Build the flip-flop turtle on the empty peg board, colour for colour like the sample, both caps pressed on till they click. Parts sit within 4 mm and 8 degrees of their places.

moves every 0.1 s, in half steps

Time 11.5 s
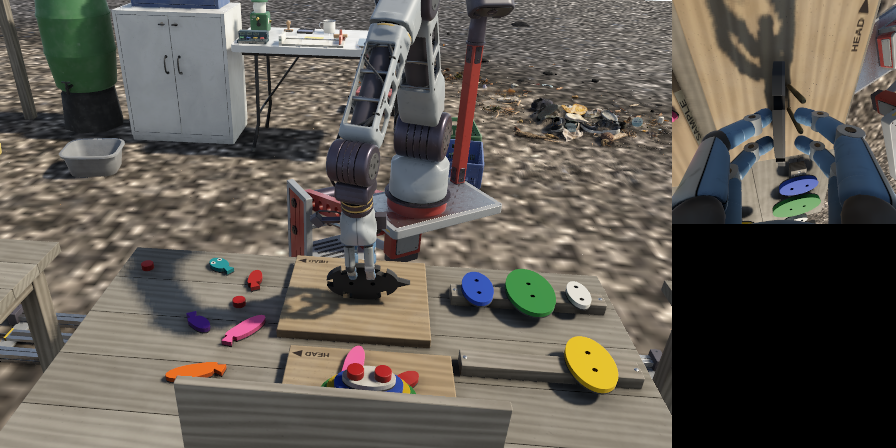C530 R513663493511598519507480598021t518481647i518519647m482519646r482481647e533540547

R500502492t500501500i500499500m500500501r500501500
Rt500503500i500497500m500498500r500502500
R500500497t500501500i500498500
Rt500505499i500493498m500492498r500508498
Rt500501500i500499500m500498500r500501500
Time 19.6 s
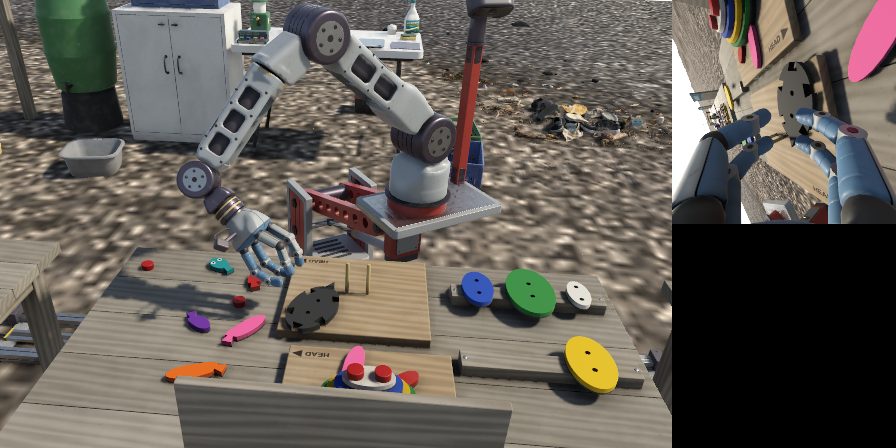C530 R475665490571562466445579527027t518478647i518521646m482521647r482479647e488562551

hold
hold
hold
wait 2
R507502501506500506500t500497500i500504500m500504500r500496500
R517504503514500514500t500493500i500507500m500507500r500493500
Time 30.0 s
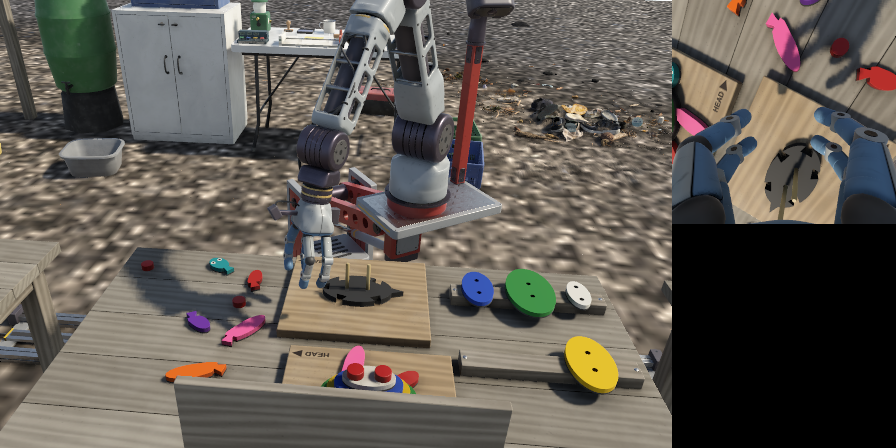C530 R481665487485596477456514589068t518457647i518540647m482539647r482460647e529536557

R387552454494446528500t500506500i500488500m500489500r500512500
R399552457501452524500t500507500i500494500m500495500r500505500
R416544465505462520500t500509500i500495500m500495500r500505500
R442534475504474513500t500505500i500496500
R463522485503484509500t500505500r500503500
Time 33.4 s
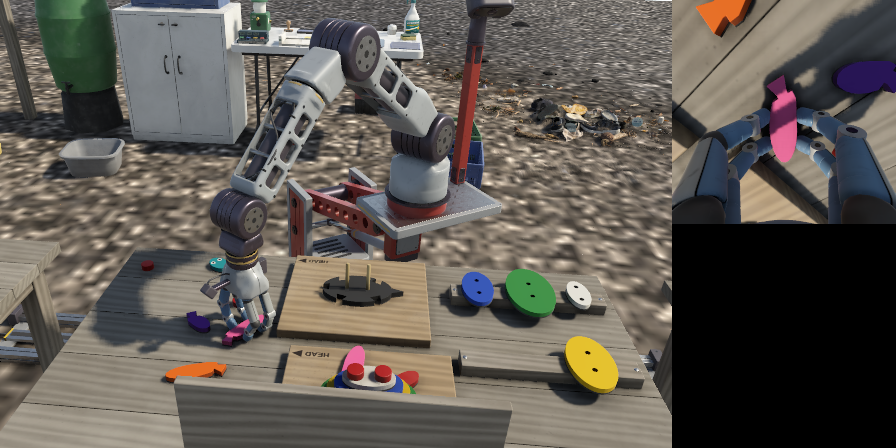C530 R456687474500600501426500567026t518479646i518520646m482520646r482479646e502565531

R503480503
R514466514500496500500
R531454529500492500500
R550444549500486500500
R570446566500482500500
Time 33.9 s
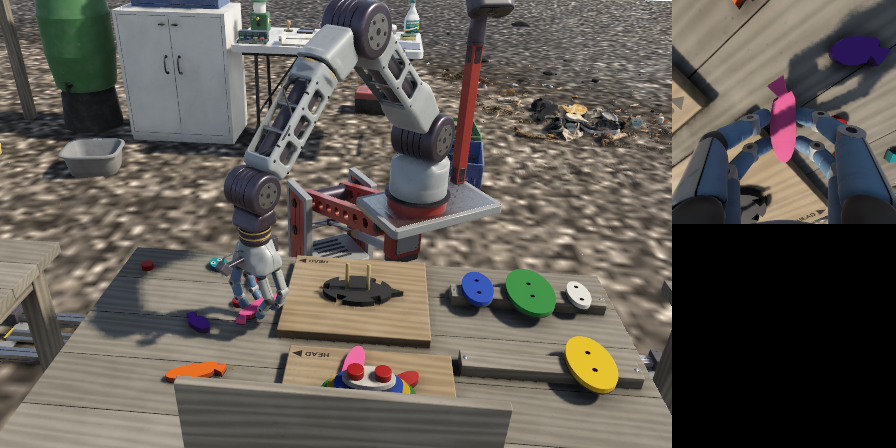C530 R464677481500600500422500562025t518479646i518520646m482519646r482479646e508556538

R587450583501476499500
R595454591501474499500
R598456594501474499500
R598458594501474499500
R598464594501474499500
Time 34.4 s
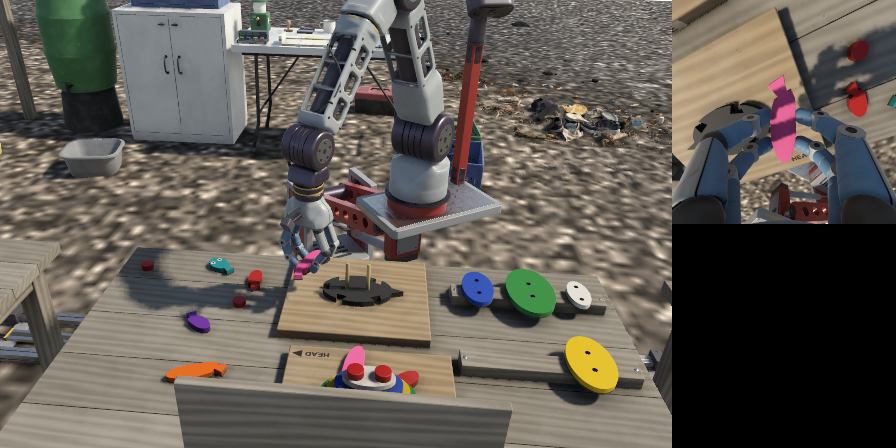C530 R488665504500600500410500543024t518479646i518519646m482519646r482479645e525537557

R594472590501474499500
R581498577501478499500
R566526561501482499500
R545554543501488499500
R528564526501492499500
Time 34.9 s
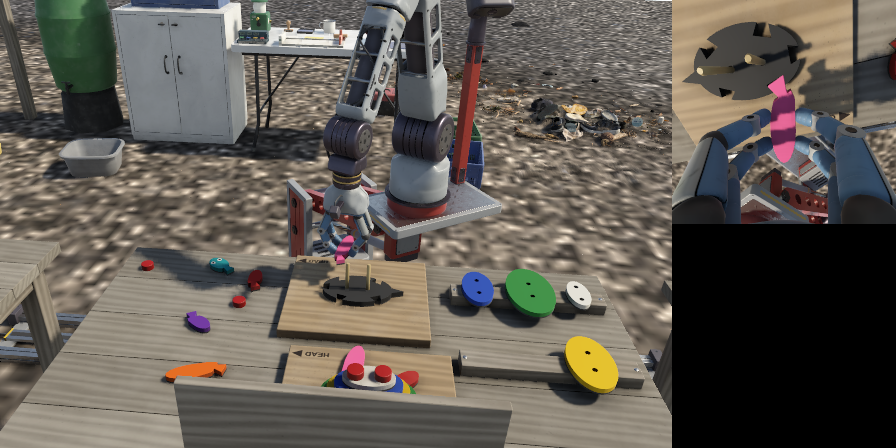C530 R505670521500600501404500528024t518480646i518519646m482519646r482480645e536530568

R513556510
R504538504
R501518501
hold
R500500500
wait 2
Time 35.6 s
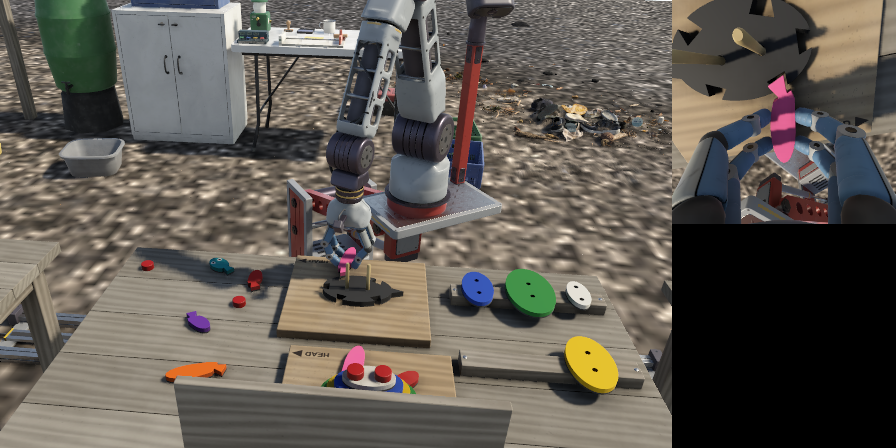C530 R507677522501600501404500527023t518480646i518519646m482519646r482480645e532533562

R499500499
R499502499499500501500
R499508499
R500512500497502500500
R500518500
R500518500
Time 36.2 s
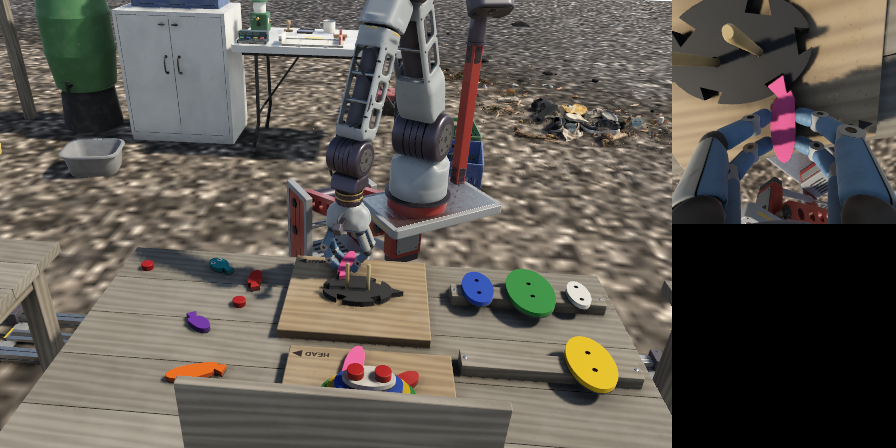C530 R506680522501600500404501528023t518480646i518519646m482519646r482480645e531534561

R499518499
R500512500
R500508500
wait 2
Rt500502499i500498499m500498499r500502499
R500500500t500499500i500500501m500500501r500501500
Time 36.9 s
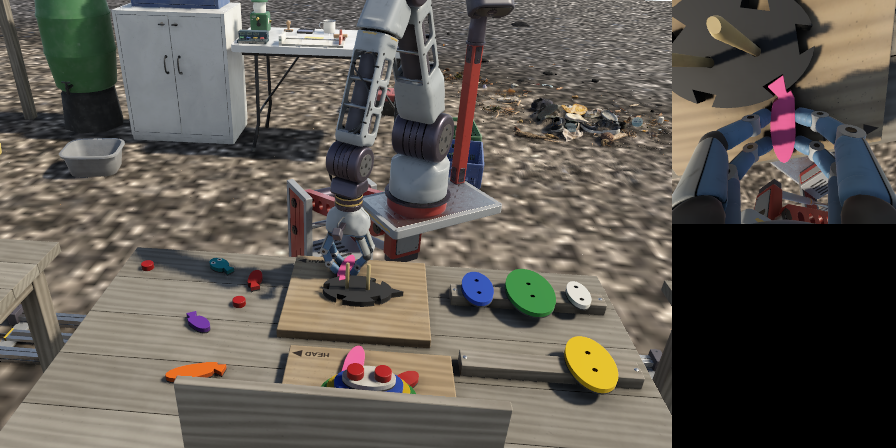C530 R506682521500600500404500528023t518480646i518519646m482519645r482479645e530535559

Ri500501500m500501500r500499500
Rt500499500i500501500
Rt500499500i500501500m500501500r500499500
Rt500499500i500502500m500502500r500499500
Rt500496500i500506500m500506500r500495500
R500498500t500494500i500511500m500511500r500491500
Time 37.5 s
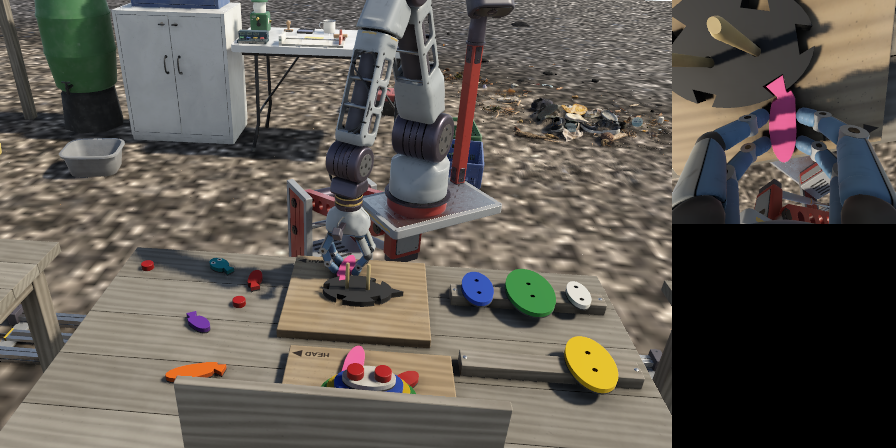C530 R506681521501600500404501528032t518475646i518523646m482523646r482475646e530535559

R500490500m500511501r500492501
R497482500500498500500t500499501i500503501m500503501r500497501
R483470500499496501500t500499501i500500501m500501501
R466464500497494503500m500499500
R441464499491488508500i500499500m500499500r500502500
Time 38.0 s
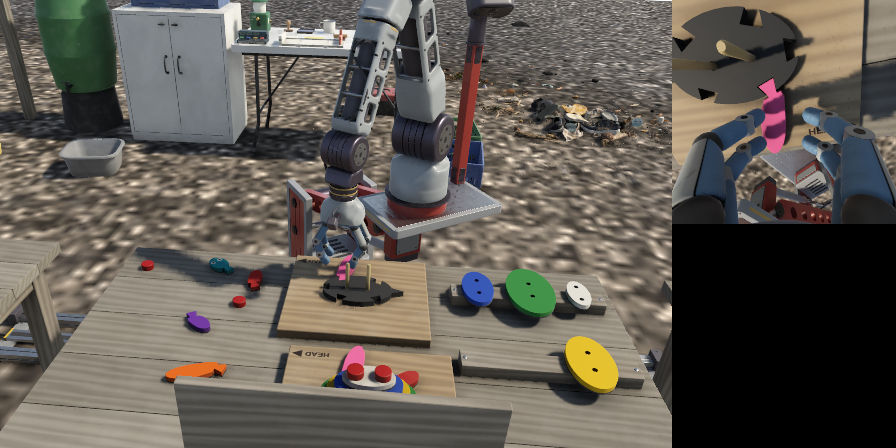C530 R502675521499600498403500525041t518472647i518529647m482529647r482471647e531533564

R419474501489484514500t500501500i500499500m500498500
R401484502484480521500i500499500
R391494500483480525500i500499500
R388504500484478527500
R388512500487478527500
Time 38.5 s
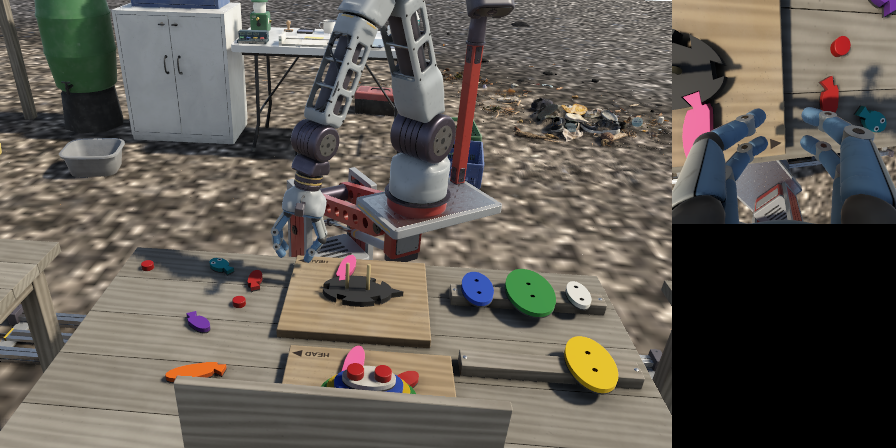C530 R475673521482597483402483508039t518473647i518528647m482527647r482472647e526533568

R397518500493480521500
R411520500498484516500
R438520499501490510500
R460514500501494507500
R480506500
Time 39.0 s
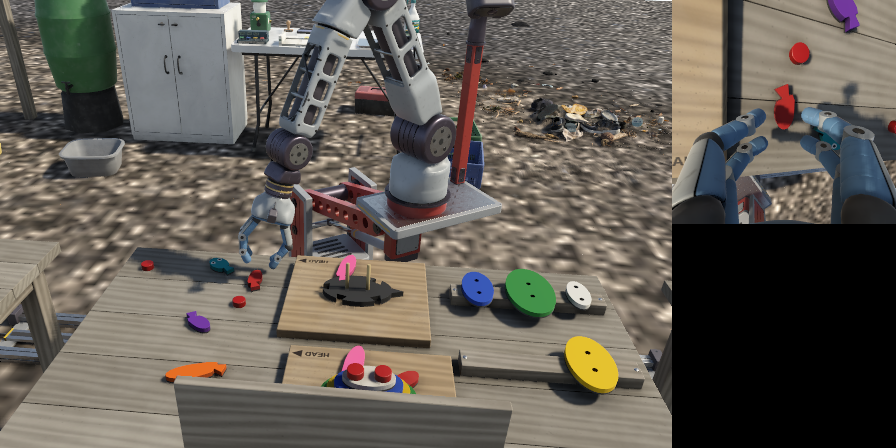C530 R458677521475595480404474497039t518473647i518528647m482527647r482472647e514538565

hold
R500500500500500500500
hold
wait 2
R499502499503500497500
R496504499507500493500
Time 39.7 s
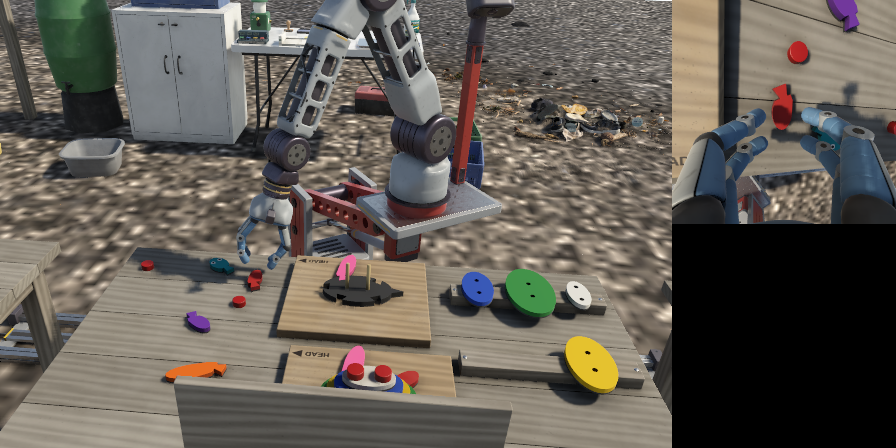C530 R457677521476595481403475497039t518473647i518528647m482527647r482472647e514538565

R493508496513500485500
R490512493516500479500
R489518489520500475500
R489520489521500473500
R490524490517500478500
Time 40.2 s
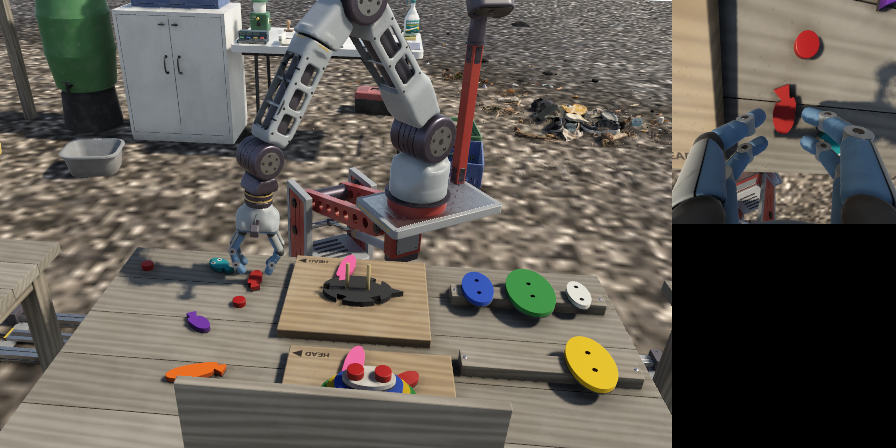C530 R455681519495600496400495494039t518473647i518528647m482527647r482472647e506544559

R493524496511500483500
R497524497507500490500
R499522499t500503500i500498500m500498500r500502500
R500516500t500506500i500494500m500495500r500505500
R500510500t500506500i500491500m500492500r500508500
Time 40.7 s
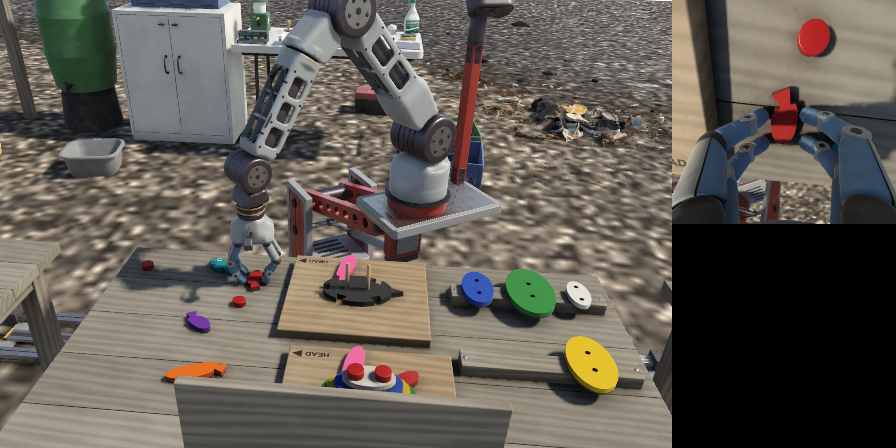C530 R455686519501600500400501494032t518477647i518524647m482524647r482475647e501549555

Rt500506500i500495500m500495500r500505500
R500502500t500506500i500495500m500495500r500505500
Rt500501499i500499500m500496500r500505500
Rt500504498i500493498m500495499r500505499
Rt500507497i500490496m500493497r500507497
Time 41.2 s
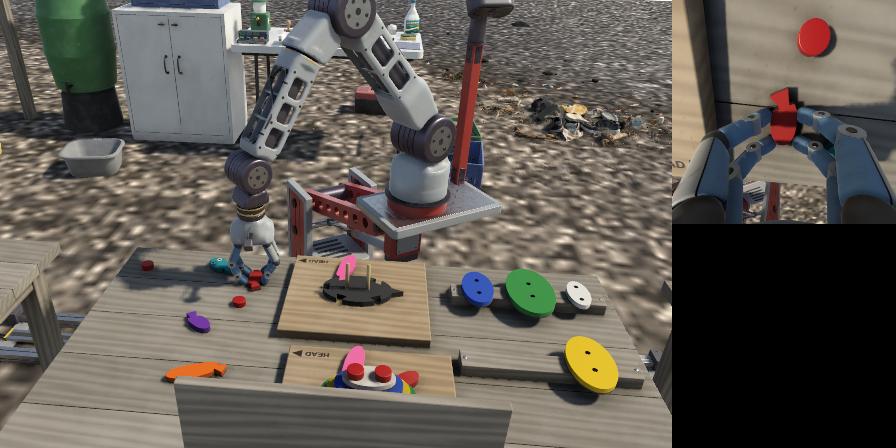C530 R455687519501600500400501494025t518480647i518521647m482517646r482483646e501550555

Ri500490497
Rt500507498i500490497m500496498
Ri500492498m500499500r500502500
Rt500505499i500493499m500500501r500500501
R501492499i500493498
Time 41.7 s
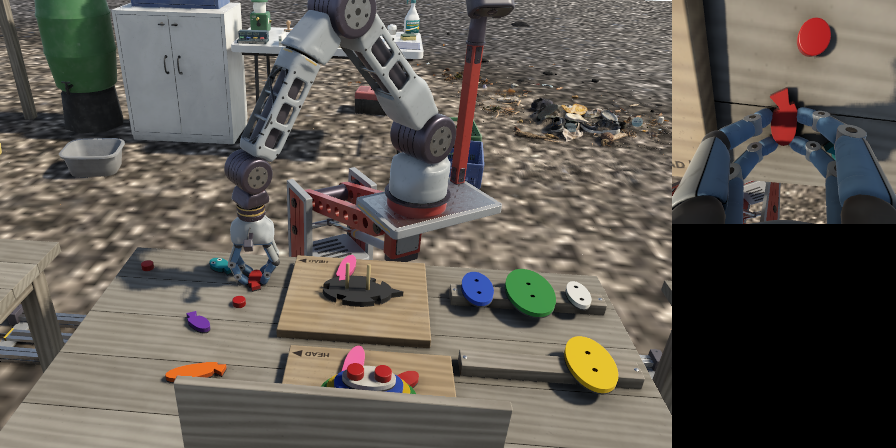C530 R455687519501600500400501494024t518481647i518521647m482514645r482484646e500550555

R504484499500502500500i500492498m500499500r500501500
R520470497500508500500r500501499
R542460498500516500500
R571450495500526500500
R593446492500534500500
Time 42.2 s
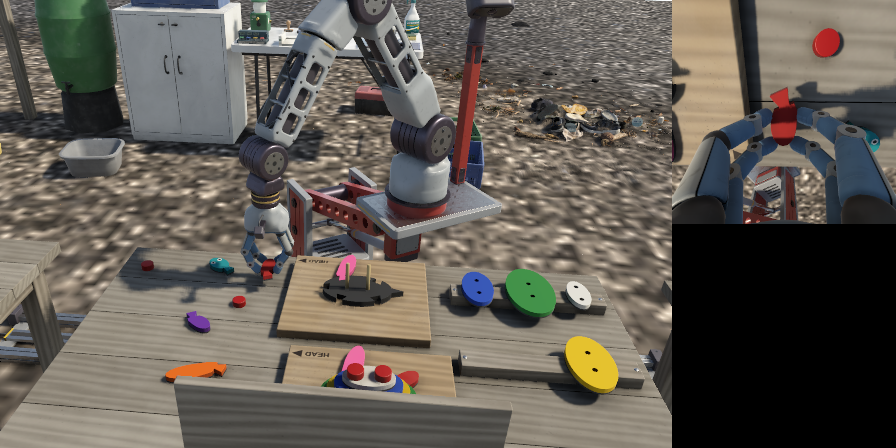C530 R465677518501600500400501508024t518481647i518521647m482514645r482484645e509543557

R609446491501540499500
R617446491501542499500
R620448491501544499500i500491497r500502499
R620448491500546500500t500506498i500490497m500498499r500503499
R620454491500546497500t500507498i500489497m500497499
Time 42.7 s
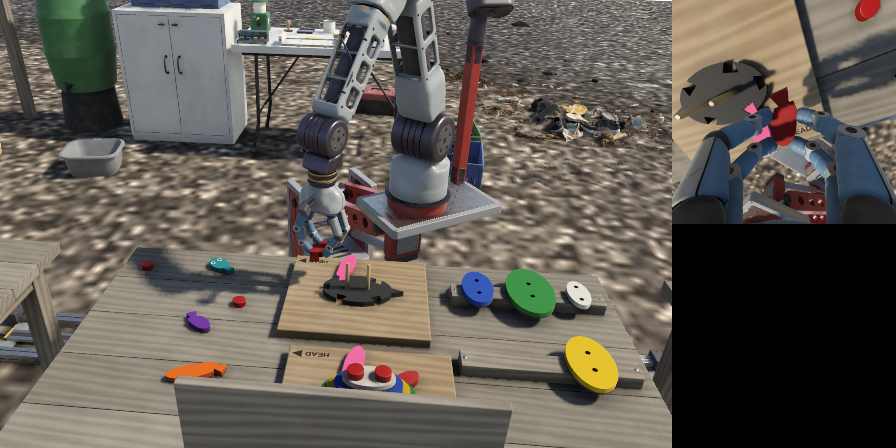C530 R495664515500600501411500545024t518481647i518520647m482514645r482485645e531532566

R622460490500546497500
R622476490500546497500i500490497
R617494491501544499500
R602524493501538499500
R582550492500530497500
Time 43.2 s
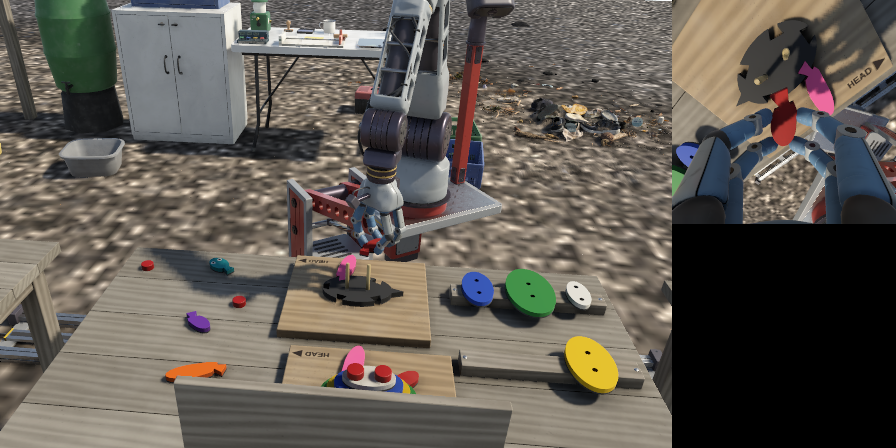C530 R524663513500600501433499574023t518481647i518520647m482513645r482485645e544528572

R554568495499520499500
R530572496499512499500
R513558499500506500500t500506498i500491497m500499500r500501500
R506536500t500505498i500493497m500501500r500500501
R503514500i500493498
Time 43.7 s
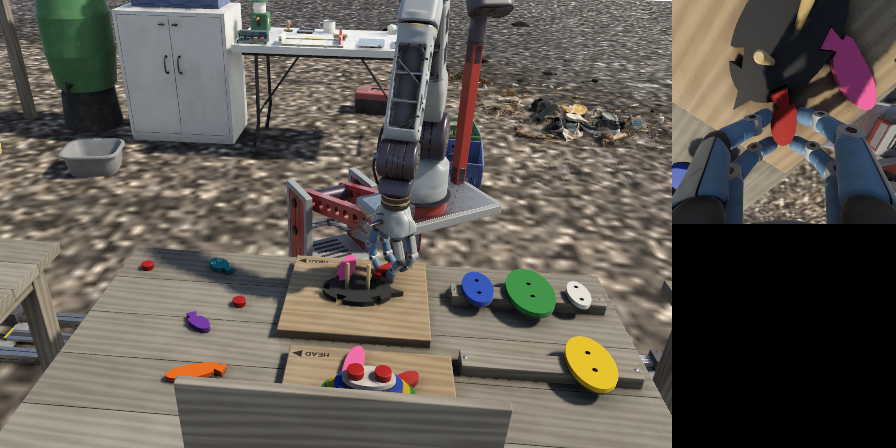C530 R530676513500600501439499579024t518481647i518520646m482514645r482484646e543532560

Ri500492498r500501500
R499500499
hold
hold
hold
R500502500499502499500
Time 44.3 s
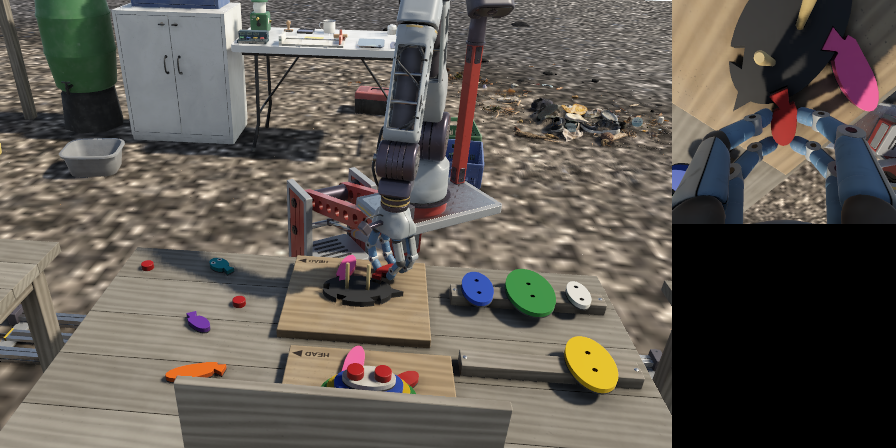C530 R530676513501600501439500579024t518481647i518521647m482514645r482484646e543532559

R500504500499504499500
R500508500499504499500
R501512499
R500516500499502499500
R500520500
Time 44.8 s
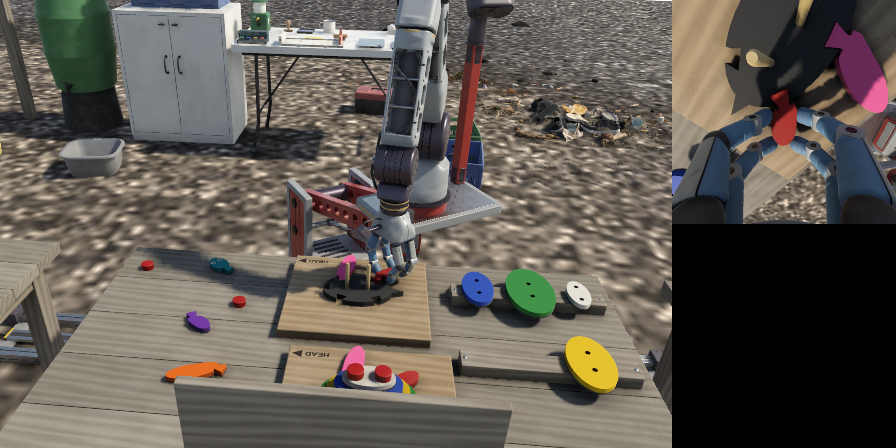C530 R530679513502600500441501581024t518481647i518521647m482514645r482484646e542533557

R500518500
R501512499
R500506500
hold
Ri500491497m500498499r500502499
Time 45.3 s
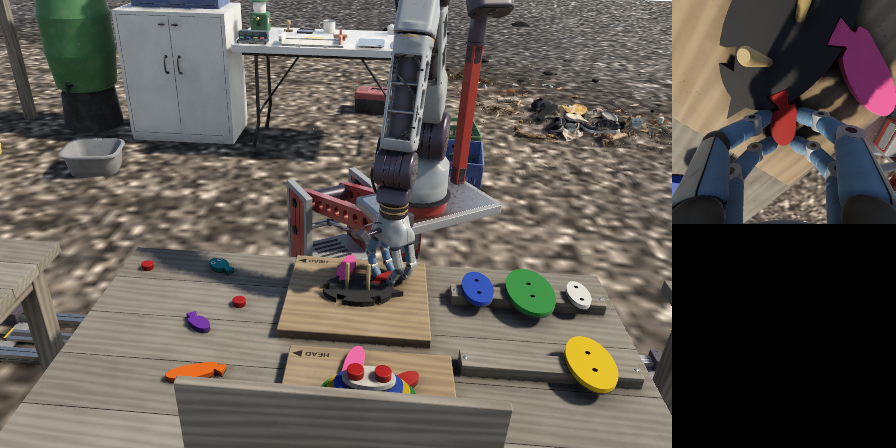C530 R530681513502600499441501581024t518481647i518520646m482514645r482484646e541534555

Rt500506498i500490497m500497499r500503499
Rt500505499i500492498m500498499r500502499
R500500500t500502500i500497500m500499500r500501500
Rt500499500i500501500m500501500r500499500
R500500500i500501500m500502500r500499500
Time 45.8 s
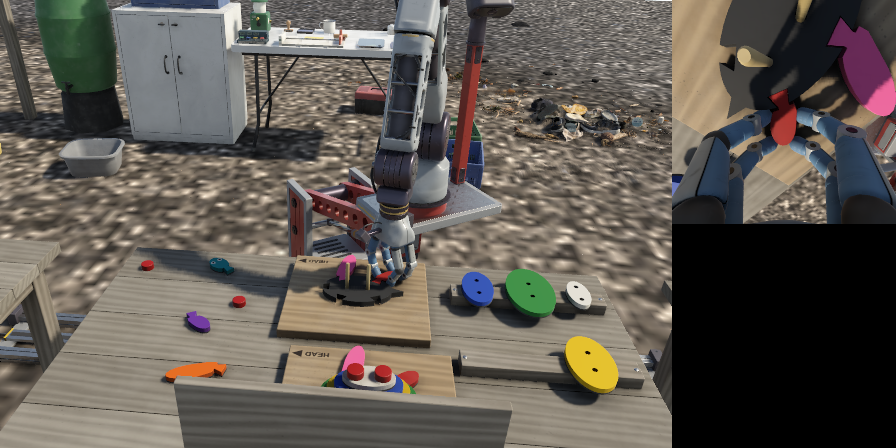C530 R530681513502600499441501581026t518479647i518521646m482514645r482484646e541534555

Rt500499499i500501500m500502500r500499500
Ri500501500m500502500r500498500
Rt500497500i500503500m500504500r500497500
Rt500493500i500508500m500509501r500491500
R500498500i500510500m500510501r500491500
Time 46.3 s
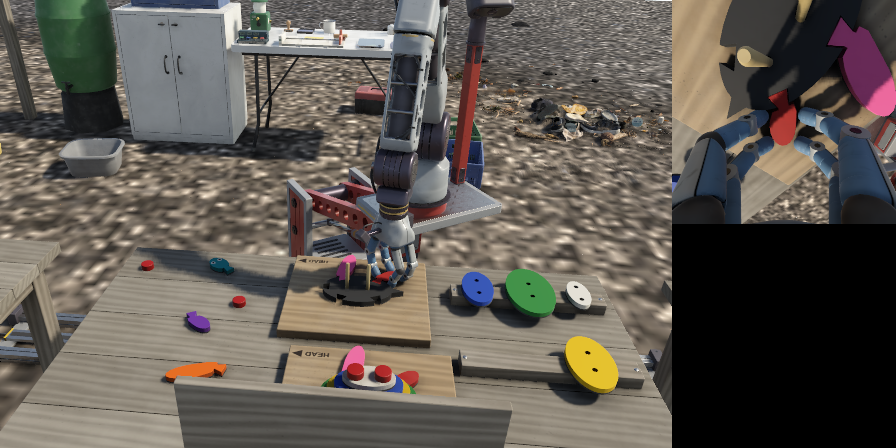C530 R530681513502600500441502581036t518474647i518526646m482521645r482478646e541534555

R500490500i500510500m500508501
R496480501500498500500t500499500i500504500m500505501r500496501
R479466504499488501500i500498500
R456458509496476504500i500496500
R429456516491460508500
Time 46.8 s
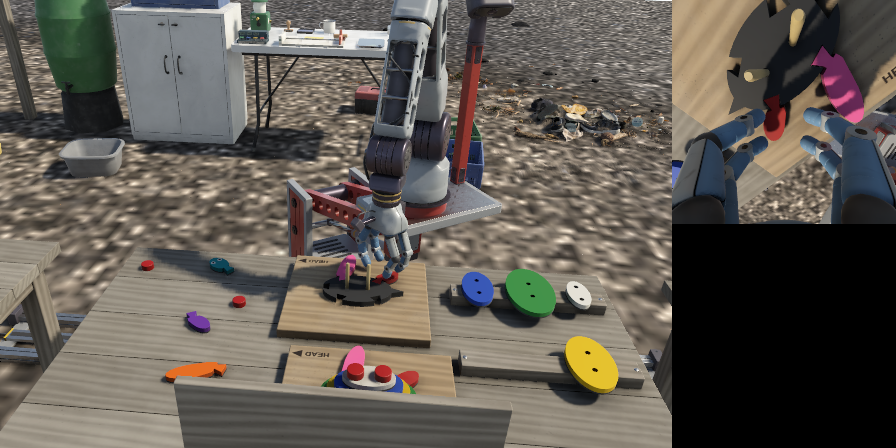C530 R524674514500600497432502573042t518472647i518529646m482527646r482472647e542532561

R406462522489448514500m500501500
R385470526484438521500
R378478527483434528500
R377484528487432532500
R378490527493434535500
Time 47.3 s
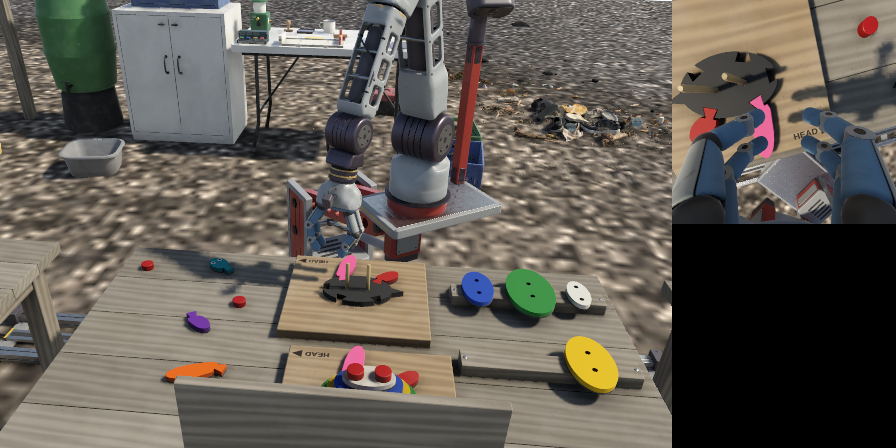C530 R494667520486597481404491527041t518472647i518528646m482528646r482472647e537529574

R374498526502434534500
R370504527511434531500
R370510527518432527500
R370516527521432524500
R370524527522434523500
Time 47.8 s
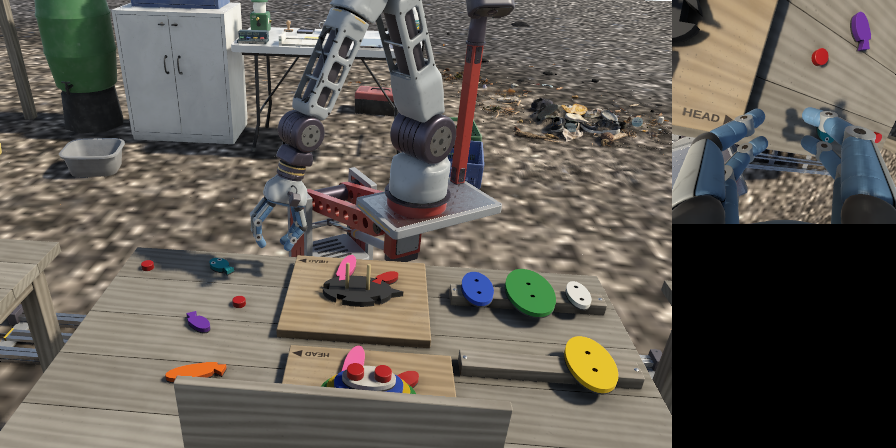C530 R462669526476595480410470467041t518472647i518528646m482528646r482472647e524532573

R371528526524436521500
R385530523521442519500
R402530517518450516500
R429524513514464511500
R455518508510478507500
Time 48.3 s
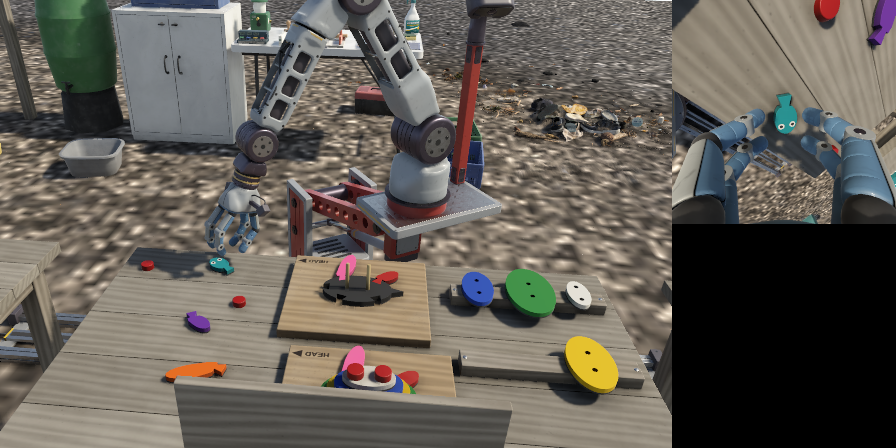C530 R437676531471594483437469429041t518472647i518528646m482528646r482472647e506541569

R479508504504488504500
R493504501
hold
hold
hold
R499502499503500497500
